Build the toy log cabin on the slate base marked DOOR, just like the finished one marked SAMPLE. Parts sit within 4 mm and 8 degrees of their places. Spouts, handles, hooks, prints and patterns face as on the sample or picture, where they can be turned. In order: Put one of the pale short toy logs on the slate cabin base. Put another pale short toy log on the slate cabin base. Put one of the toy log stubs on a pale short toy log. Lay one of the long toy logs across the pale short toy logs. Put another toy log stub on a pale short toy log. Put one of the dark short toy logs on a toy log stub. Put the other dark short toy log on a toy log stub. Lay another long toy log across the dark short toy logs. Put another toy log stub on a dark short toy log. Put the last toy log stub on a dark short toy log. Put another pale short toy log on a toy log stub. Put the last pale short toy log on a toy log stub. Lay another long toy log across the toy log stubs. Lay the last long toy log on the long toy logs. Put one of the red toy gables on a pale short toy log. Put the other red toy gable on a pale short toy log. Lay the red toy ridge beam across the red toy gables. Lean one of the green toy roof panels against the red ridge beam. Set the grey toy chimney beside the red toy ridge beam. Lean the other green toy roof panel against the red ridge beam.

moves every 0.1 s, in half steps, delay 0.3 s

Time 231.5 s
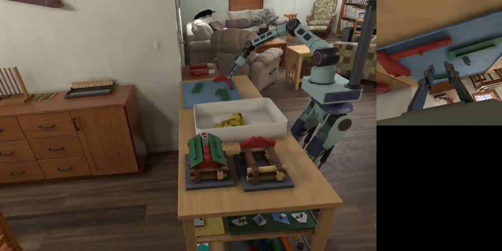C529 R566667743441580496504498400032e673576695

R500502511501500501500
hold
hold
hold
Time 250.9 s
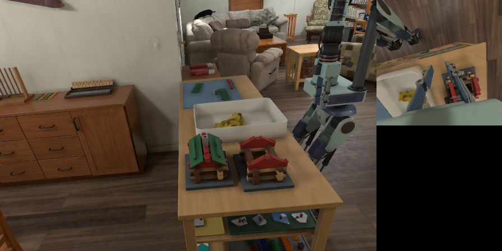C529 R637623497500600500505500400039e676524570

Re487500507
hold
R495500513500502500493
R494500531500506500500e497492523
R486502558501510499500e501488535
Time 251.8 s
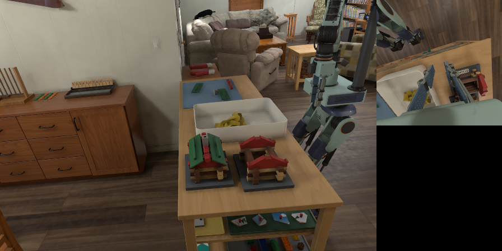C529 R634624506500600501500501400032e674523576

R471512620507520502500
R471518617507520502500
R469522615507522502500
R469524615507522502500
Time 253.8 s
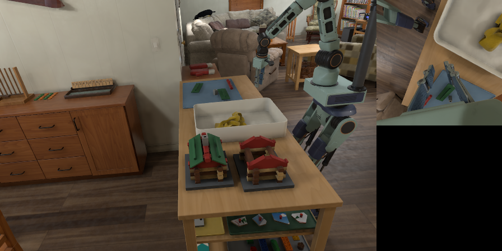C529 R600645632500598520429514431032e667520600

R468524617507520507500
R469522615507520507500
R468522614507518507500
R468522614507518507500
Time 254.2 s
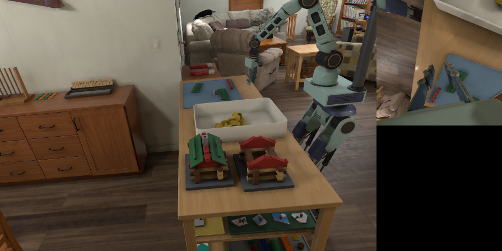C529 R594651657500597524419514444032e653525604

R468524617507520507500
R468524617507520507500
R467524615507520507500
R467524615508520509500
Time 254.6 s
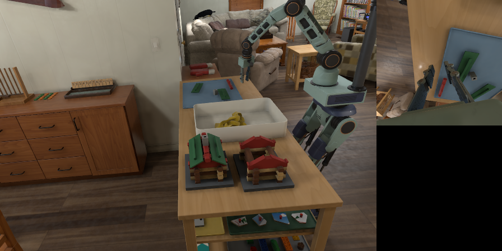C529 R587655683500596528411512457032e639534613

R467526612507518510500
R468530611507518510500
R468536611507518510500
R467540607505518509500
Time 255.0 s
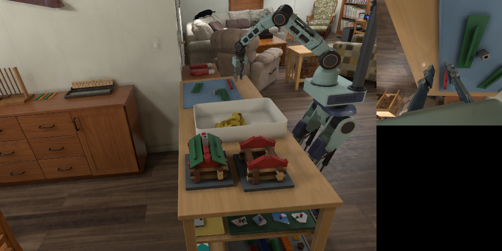C529 R580661708500595532404509472032e628547626

R468540600505518509500
R473536587505516509500
R477534569505512509500
R482526545506508506500
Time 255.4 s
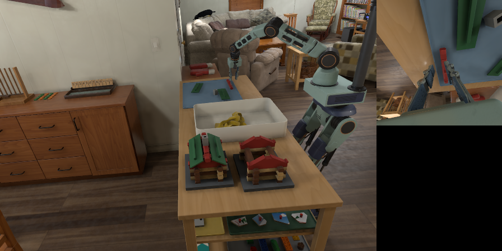C529 R574669732500594535401505486032e622564642

R488518525504504504500
R491510511
hold
hold
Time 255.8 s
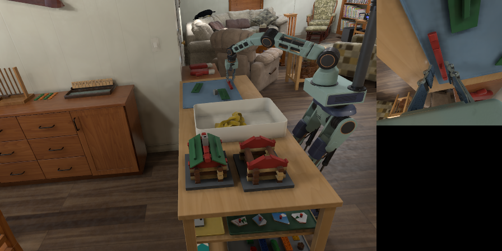C529 R570675746499593538400501495032e621581653

R499500499
hold
R500512503500502500500
R500534511
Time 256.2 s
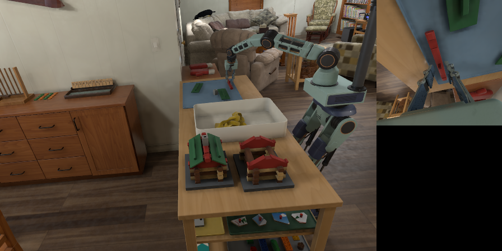C529 R569676747499592538400500495032e621583654

R501546516
R501542516
R498528510499500501468
R500514506
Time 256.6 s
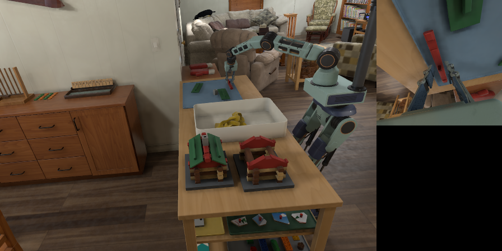C529 R569681748499592538400501496032e621586655

R500504503
hold
hold
hold
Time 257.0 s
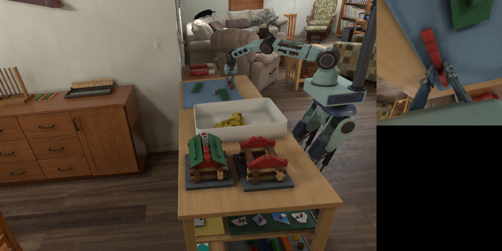C529 R569686750499593538400500496023e621593658

hold
R499482490500496497500
R498464474499490496500
R497454445496482493500
R500460417492472489500
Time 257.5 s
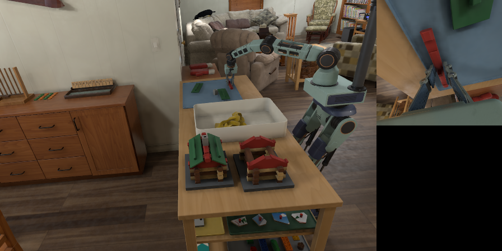C529 R569686750499593538400500496022e621593659

R499462395490466487500
R498464383489464486500
R498466380489464486500
R497470378489462486500
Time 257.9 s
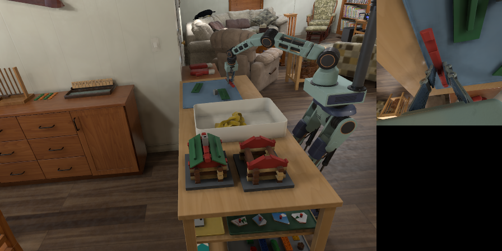C529 R569678739498594535402505482022e620578651

R498470377489462486500
R498472377489462488500
R497472375489462488500
R498472377487462490500
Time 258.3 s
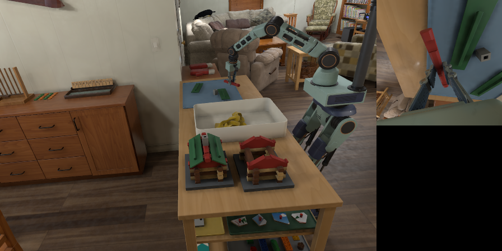C529 R569670713498596528412512455022e622560637

R497472378487462490500
R497472378489462491500
R497472378489462491500
R497472375489460491500
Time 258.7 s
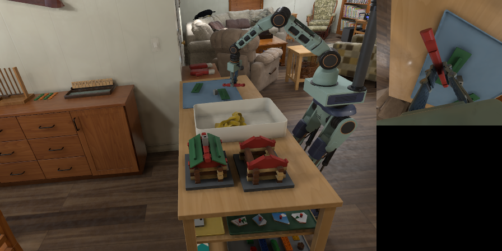C529 R569664686499598521430514430022e627547626

R497472375489460494500
R498472377489462494500
R497472378487462495500
R497474378489460497500
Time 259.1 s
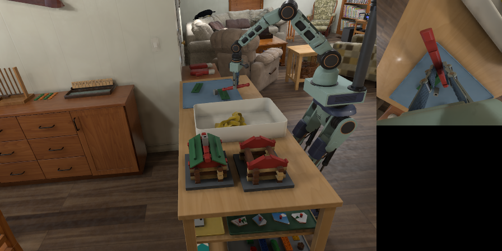C529 R569658659500599513454512412022e634539617

R497474378489460497500
R497476378489462497500
R497484375489462500500
R497492375489460500500
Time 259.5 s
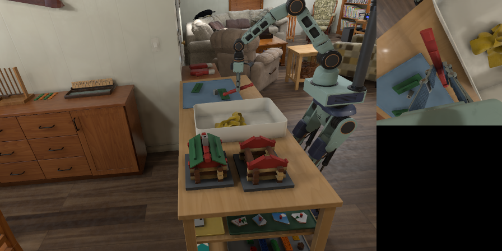C529 R569652632500600506483506402022e640533611

R498496374489460500500
R495496374489460500500
R495496374489460503500
R498496374489460503500
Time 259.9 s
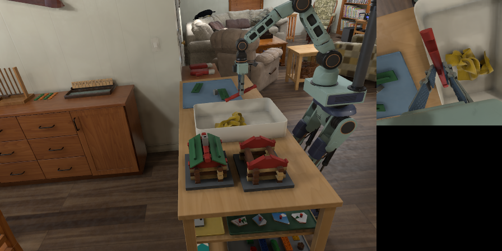C529 R569648605500600498513498401022e643531605

R497496375489462505500
R495494374489462505500
R498496374489460505500
R498496374489460505500
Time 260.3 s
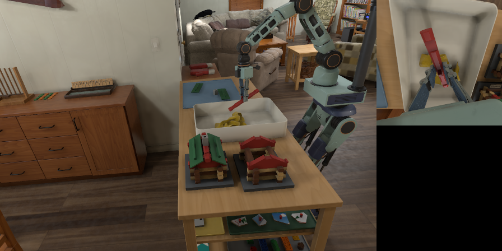C529 R569648577501600491542491410022e641532600

R497496375487462507500
R497496375489462508500
R497496375489462508500
R498496374487462510500
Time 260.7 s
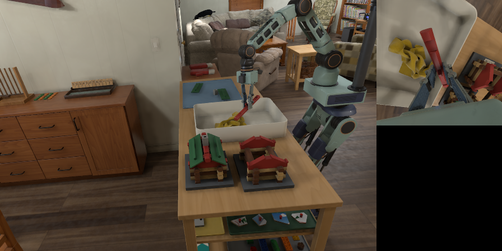C529 R569646550502599483567487427022e637535594

R498496374488462511500
R498498374488462511500
R497500375488464511500
R497502375487464512500
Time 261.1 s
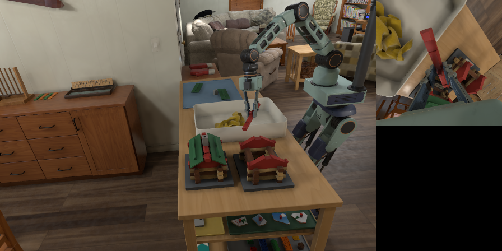C529 R569646522502597476586486451022e632542586

R497502381488464514500
R497504392488468514500
R498508411490472513500
R499512432493478510500
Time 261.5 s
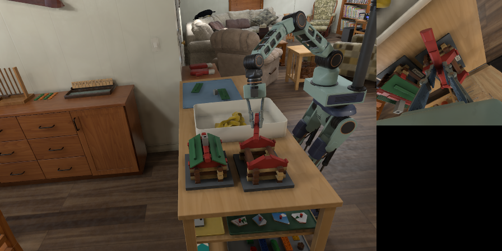C529 R569646494503595469597490479022e626552575

R498512458494486506500
R498510477496492504500
R499506493497496503500
hold
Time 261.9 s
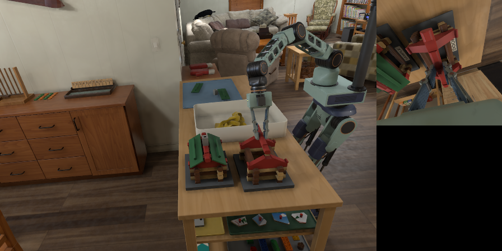C529 R569647475503593463600498501022e623563565

hold
R499498501
R499500501
R500510500
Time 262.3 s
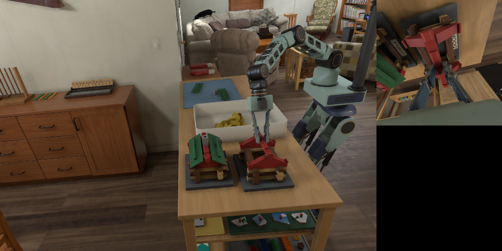C529 R569649471502592461600500505022e623565564

R501518499
R501522499
R501520501
R500518500
R500512500
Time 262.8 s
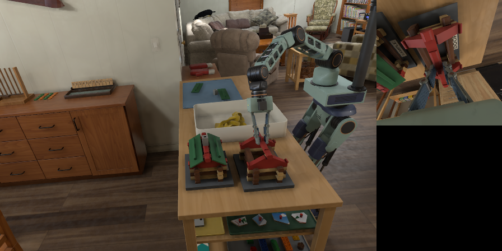C529 R569651471502592461600499505022e622565564

R500506500
hold
hold
R500502500500500500510
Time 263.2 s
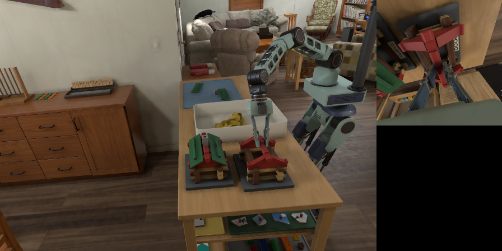C529 R569654471502592461600499505022e622567563

hold
hold
hold
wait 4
R500488506
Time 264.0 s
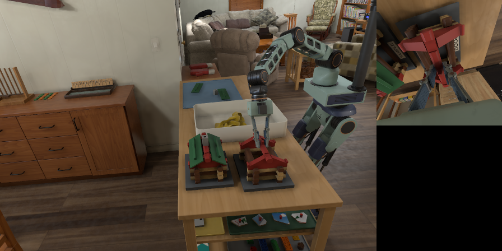C529 R569655471502592461600500505025e622567563

R500468514
R498454532503500500500
R497450558
R494458586504500499488
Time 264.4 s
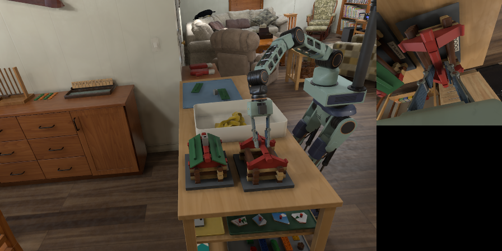C529 R569654472502592461600500505033e622566564

R492474610506500500500
R493492620506498500500
R493500623507498499500
R493506623507500499500
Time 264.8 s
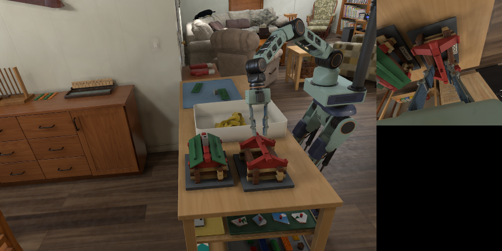C529 R568644484502593463600500505033e624556572

R492512621507500499500
R492516621507500499500
R490518623507500499500
R492516621507500499500
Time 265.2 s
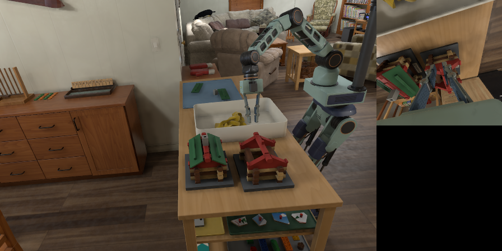C529 R566644511501594467600500505021e627546588

R495518622507500499500
R493518620507500499500
R493516623508500500500
R492516621
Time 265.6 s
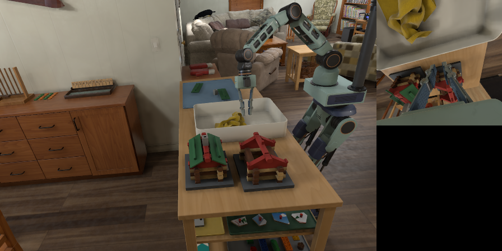C529 R564647537502596471600500505021e629542601

R492518624506498500500
R492518621507498499500
R493516620508500500500
R493516620507500502500
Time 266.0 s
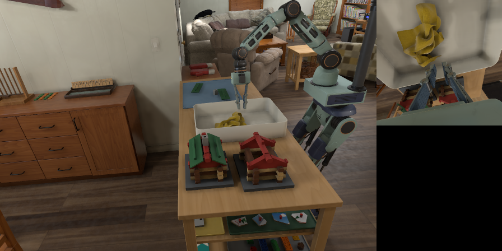C529 R562651564501597475600500505021e631540612

R493516623506500500500
R492518621507500499500
R492518621508500500500
R493516623507500502500
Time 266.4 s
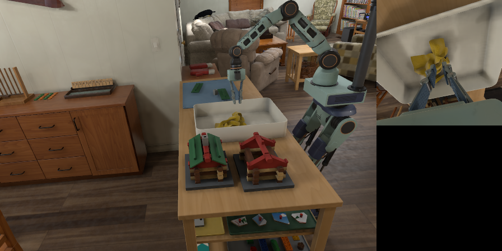C529 R560654591501598480600500506021e633541622

R495516622506500500500
R492518624507500499500
R492518621508500500500
R492516621507500502500
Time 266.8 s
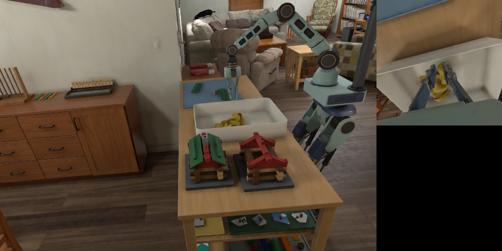C529 R558658617501599484600500506021e633544631

R493516623507500502500
R493518623507500502500
R492518621506500500500
R493520620506500500500
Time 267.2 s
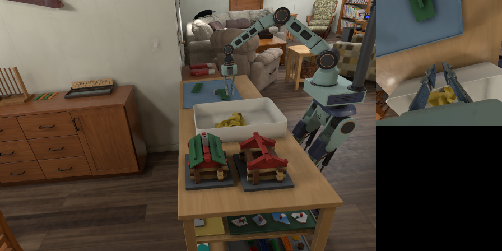C529 R555662644501599489600500506021e631551641

R493528620508500500500
R493532614508500500500
R492532607507500502500
R494532595507502502500
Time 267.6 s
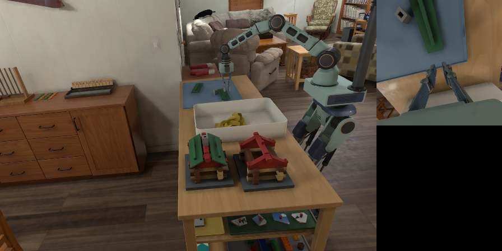C529 R553666671501600492600499506021e629561650

R494532572
R496528548504500502500
R498520527
R498510513
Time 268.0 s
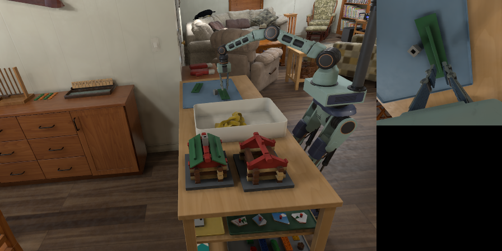C529 R552673694501600497600499506021e626577658

R498504504
R499502501
hold
R500500500
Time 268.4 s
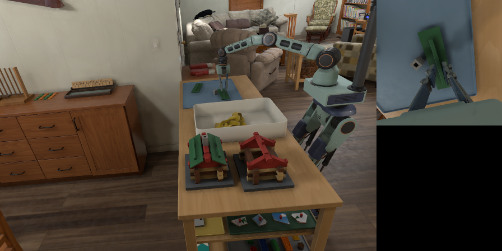C529 R551677702500600498600500506021e624585660

R499506499
R496518498503498500500
R496528498
R499524499
R500516500
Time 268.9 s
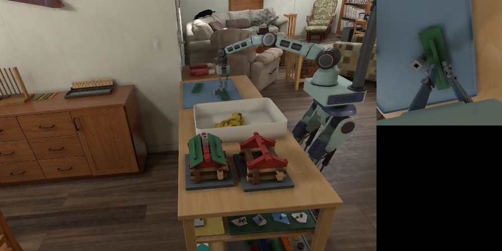C529 R551678702500600499600500506021e624586660

R500510500
hold
hold
R500500500500500500479
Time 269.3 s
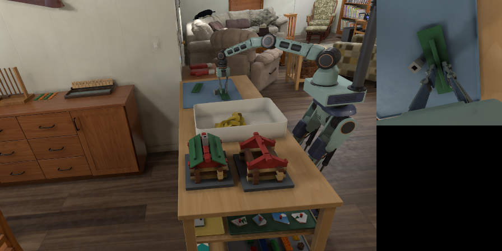C529 R550683702500600500600500507021e623588660

hold
hold
hold
hold
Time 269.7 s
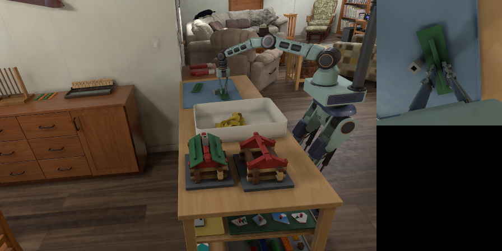C529 R550683702500600500600500507015e623588660

hold
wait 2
R502482490
R502462476
R507448449500500506500
